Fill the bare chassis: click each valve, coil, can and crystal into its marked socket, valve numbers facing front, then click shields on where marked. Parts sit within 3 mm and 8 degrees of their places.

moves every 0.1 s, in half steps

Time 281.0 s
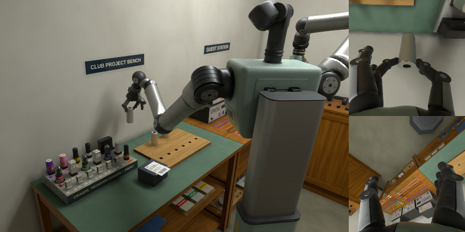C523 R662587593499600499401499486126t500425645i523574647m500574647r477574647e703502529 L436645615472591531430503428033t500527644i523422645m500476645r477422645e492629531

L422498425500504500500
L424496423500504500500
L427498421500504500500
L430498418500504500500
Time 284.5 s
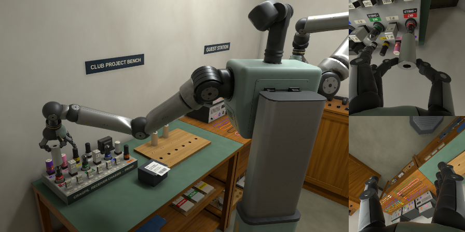C523 R662587593499600499401499486126t500425645i523574647m500574647r477574647e703502530 L371654510478591535423505437033t500527644i523422645m500476645r477422645e469622505

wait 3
L500506497499500501500
L497516497497500503500
L497526497497500503500
L500532497
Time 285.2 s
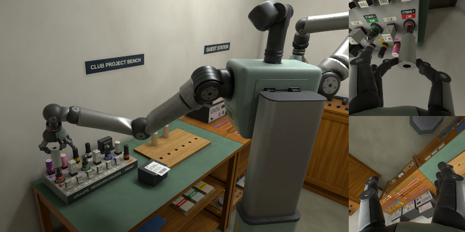C523 R662587593499600499401499486126t500425645i523574647m500574647r477574647e703502530 L370658510477591534422503437033t500527644i523422645m500476645r477422645e469623505

L503542497
L503550497e513514499
L501550499e513514496
L501540499
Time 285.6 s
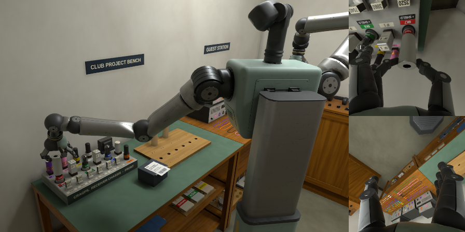C523 R662587593499600499401499486126t500425645i523574647m500574647r477574647e703502530 L370668510477591533422503437033t500527644i523422645m500476645r477422645e471626505

L501524499
L504512499
hold
L501498499
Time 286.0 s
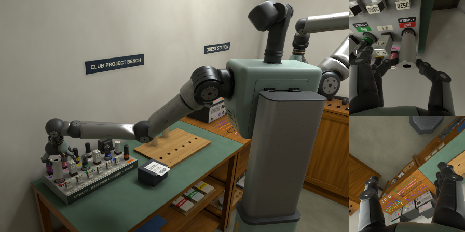C523 R662587593499600499401499486126t500425645i523574647m500574647r477574647e703502530 L370672510476591534422503437033t500527644i523422645m500476645r477422645e472626505

L501498499
hold
hold
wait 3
L504500499
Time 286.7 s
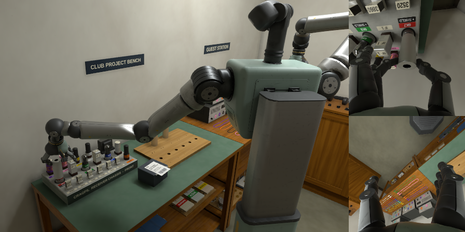C523 R662587593499600499401499486126t500425645i523574647m500574647r477574647e703502530 L370672510476591534422503437033t500527644i523422645m500476645r477422645e472626505

L504502499
L503506497
L503508497t500463482i500501500m500551465r500501500
L503508497t500468486m500546473
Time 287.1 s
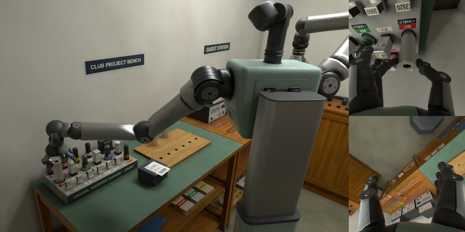C523 R662587593499600499401499486126t500425645i523574647m500574647r477574647e703502530 L370675510476591534422503437033t500527644i523423645m500476645r477423645e472627505

L501510499t500474490i500501500m500539480r500502501
L501512499t500478493m500534485
L501510499t500480494m500531487r500500501
Lt500482495m500529489r500499500
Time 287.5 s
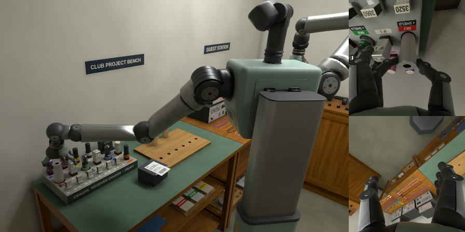C523 R662587593499600499401499486126t500425645i523574647m500574647r477574647e703502530 L370677510477591534422503437034t500528644i523423645m500476646r477423646e472627504

Lt500483495m500527489
L503496497t500483496m500525491
Lt500484496i500499500m500523491
Lt500488497m500518494
Lt500496499i500501500m500506499
Lt500500499i500501500m500500501
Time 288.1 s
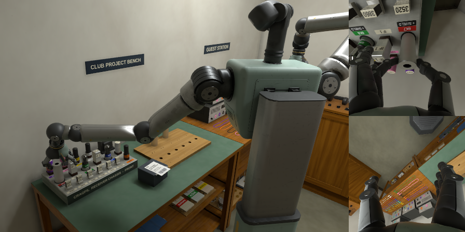C523 R662587593499600499401499486126t500425645i523574647m500574647r477574647e703502530 L370677510476591534422503437035t500529645i523423645m500476646r477423646e473627504

Lt500501500m500499500
hold
Lt500501500m500500499
Lt500502500m500499499
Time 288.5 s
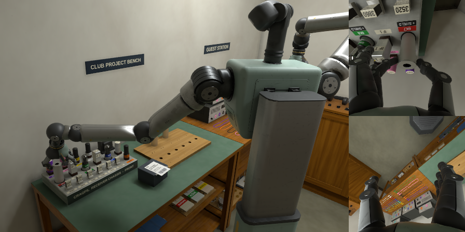C523 R662587593499600499401499486126t500425645i523574647m500574647r477574647e703502530 L370677510476591534422503437039t500530645i523423645m500473647r477423646e473627504

Lt500503499
Lt500502500m500499500
Lt500501500i500498499m500499500r500498499
L501496499m500498500
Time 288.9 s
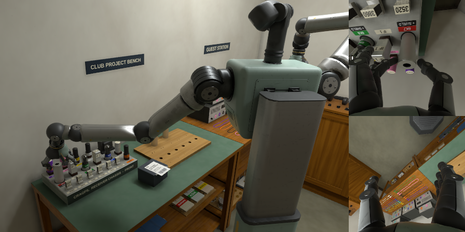C523 R662587593499600499401499486126t500425645i523574647m500574647r477574647e703502530 L370677510476591534422503437043t500533644i523423645m500472646r477422645e473627504

L501482499t500501500i500489495m500496500r500489494
L504468499i500486492m500496500r500486492
L507466501i500483490r500482488
L511472506i500486490r500487491
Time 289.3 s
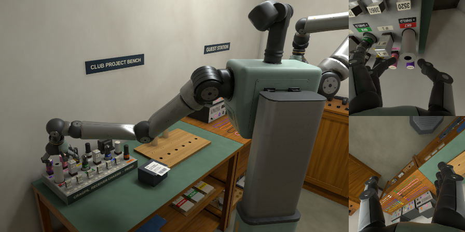C523 R662587593499600499401499486126t500425645i523574647m500574647r477574647e703502530 L371672510476591533422503437047t500533644i523407637m500469646r477407636e473627505

L517484511i500488492r500489492
L520494514r500493495
L514500509t500501501i500495496m500499501
L508504503r500499499
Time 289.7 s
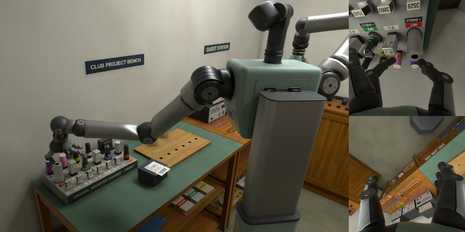C523 R662587593499600499401499486126t500425645i523574647m500574647r477574647e703502530 L374671513476591533422503437048t500534645i523398630m500468646r477398630e475629507

L504508499
L506514500r500499499
L508522503r500498498
L510532507
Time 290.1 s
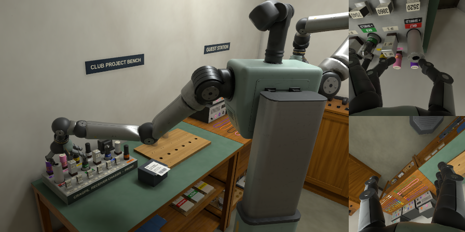C523 R663587593499600499401499486126t500425645i523574647m500574647r477574647e703502530 L374672513474591533422501437051t500536645i523398629m500467647r477399631e476630507

L513540510t500499500
L513546507t500499500r500497497
L510546507
Lt500496501
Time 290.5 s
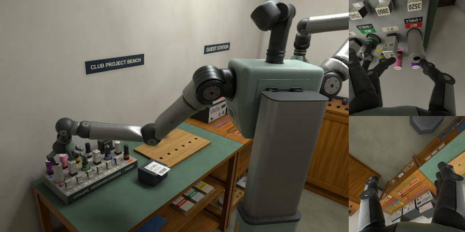C523 R664588593499600499401499486126t500425645i523574647m500574647r477574647e703502530 L375673514471590532422497437053t500538644i523398629m500467647r477399631e478631508

Lt500495501
Lt500494501
L507540504t500494501
L503522500t500493501
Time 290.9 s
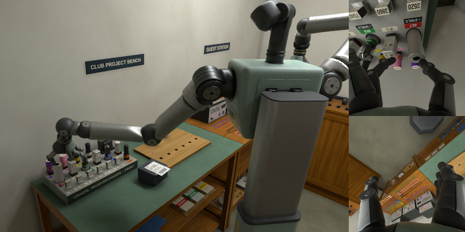C523 R663588593499600499401499486126t500425645i523574647m500574647r477574647e703502530 L375673514471590531422497437052t500537644i523398629m500467647r477399631e479631507

L499502496
L496488493
L497476494t500494501
L501476496t500497500
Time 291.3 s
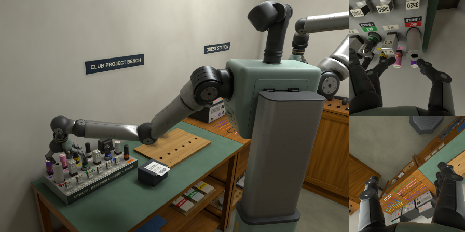C523 R661587593499600499401499486126t500425645i523574647m500574647r477574647e703502530 L373670513476591533422502437046t500531645i523398629m500467647r477399631e476629507

Lt500502500
hold
Lt500503500
hold
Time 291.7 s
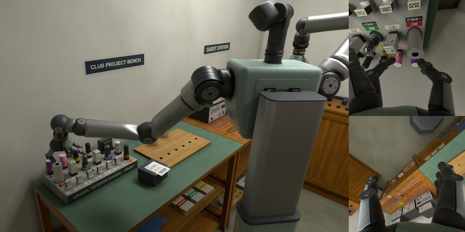C523 R662587593499600499401499486126t500425645i523574647m500574647r477574647e703502530 L374669513476591534422503437048t500533645i523398629m500467647r477399631e475629507

L500498497
L500498497
L500496497
hold
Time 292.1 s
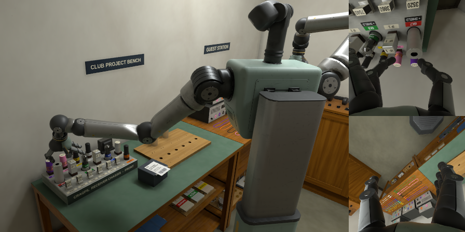C523 R662587593499600499401499486126t500425645i523574647m500574647r477574647e703502530 L373669513476591534422503437048t500533645i523398629m500467647r477399631e475628507

L501498499t500501500
hold
hold
L508494506t500503500m500498500
L518490516
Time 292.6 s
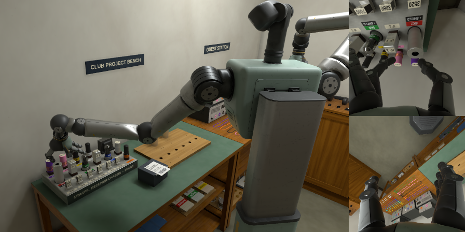C523 R662587593499600499401499486126t500425645i523574647m500574647r477574647e703502530 L374669514476591534422503437050t500534645i523398629m500467647r477399631e475629507

L531492528
L542496540
L554496551
L562496562501498501500
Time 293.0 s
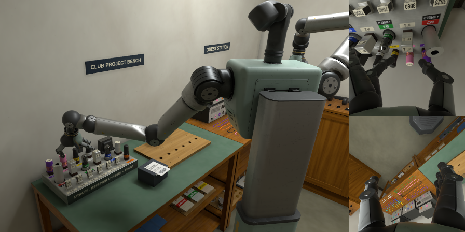C523 R662587593499600499401499486126t500425645i523574647m500574647r477574647e703502530 L384668524476591533423503437053t500536645i523398629m500466647r477399631e483634512

L570498571
L576498577501498501500
L578498578501496501500
L578498578503496500500
